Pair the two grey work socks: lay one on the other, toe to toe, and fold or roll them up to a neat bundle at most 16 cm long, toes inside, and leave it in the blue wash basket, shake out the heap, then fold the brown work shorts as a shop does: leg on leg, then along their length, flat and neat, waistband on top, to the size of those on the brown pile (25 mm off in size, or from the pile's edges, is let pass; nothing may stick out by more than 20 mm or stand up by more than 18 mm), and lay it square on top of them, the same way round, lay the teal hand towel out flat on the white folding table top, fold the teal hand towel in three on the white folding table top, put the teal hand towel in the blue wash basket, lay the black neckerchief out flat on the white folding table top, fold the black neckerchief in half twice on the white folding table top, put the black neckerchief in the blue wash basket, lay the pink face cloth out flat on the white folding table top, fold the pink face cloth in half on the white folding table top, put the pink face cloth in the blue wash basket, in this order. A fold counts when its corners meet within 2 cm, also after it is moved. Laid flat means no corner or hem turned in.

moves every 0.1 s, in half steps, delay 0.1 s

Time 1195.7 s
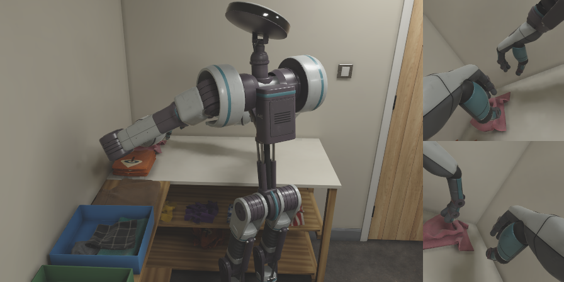C524 R447723813458585531432447551035t521530654i530586655m506586654e594684741 L431723778487589543524545414036t521470653i530414655m506414655e397673626

R434534522505498507500 L472536522502504500500
R434542520505498507500 L474542520502504500500
R436548518505496507500 L474546518502506500500
R436548518505496507500 L474546518502506500500
R442546515505498507500 L476546516502504500500e509510511
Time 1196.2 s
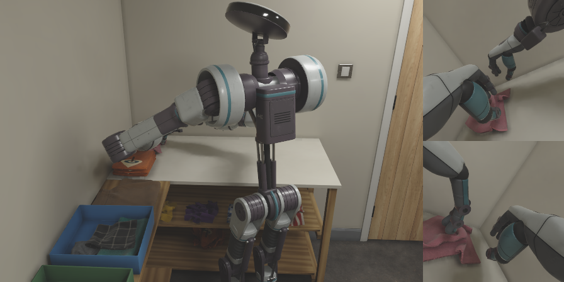C524 R429733819452581533433442546035t521530654i530586655m506586654e572686737 L424734783489589545520546414036t521470653i530414655m506414655e400676628

R451542512503498506500 L481542514502504500500e509510511
R465534509504498504500 L485530511
R475522508 L491522507
R488512503 L496510504
L498504502500500500500
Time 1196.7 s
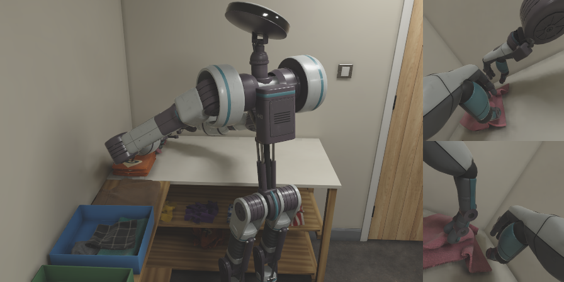C524 R420741821449579534434439544035t521530654i530586655m506586654e558685732 L421742785490588546519547414036t521470653i530414655m506414655e402678629

hold
hold
R500502500
hold
L500500500
R500502500 L500502500
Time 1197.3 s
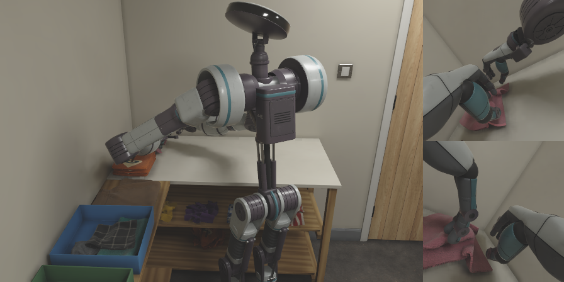C524 R420741821449579534435439544035t521530654i530586655m506586654e557685732 L421741786490588546519547414036t521470653i530414655m506414655e402678629

R500506500 L500506500
R500510500 L500510500
R500512500 L500512500
R500514500 L500512500
R500514500 L500514500
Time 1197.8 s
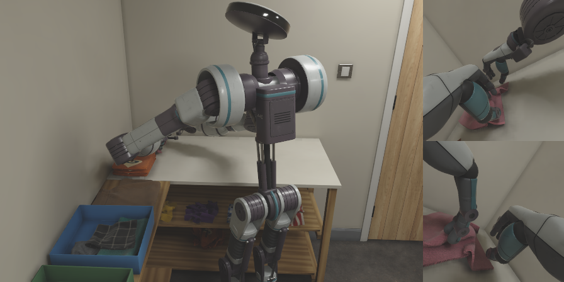C524 R421743821449579534435439544035t521530654i530586655m506586654e556686731 L421743786490588546519547414036t521470653i530414655m506414655e403680630

R500512500500498502500 L500514500
R498510500 L498512500
R498506500 L498506500
R498504498
L500502500
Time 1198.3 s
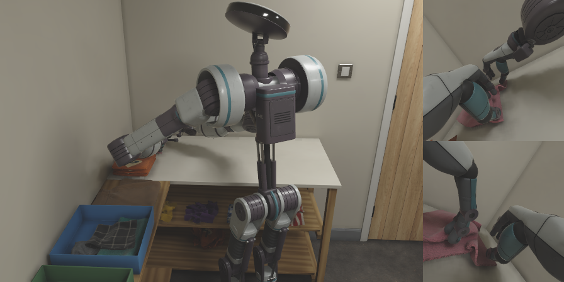C524 R420745821448579534435438544035t521530654i530586655m506586654e555686731 L421746786490588546519547414036t521470653i530414655m506414655e404681630

R502502500
L500500500
hold
hold
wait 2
L500500498
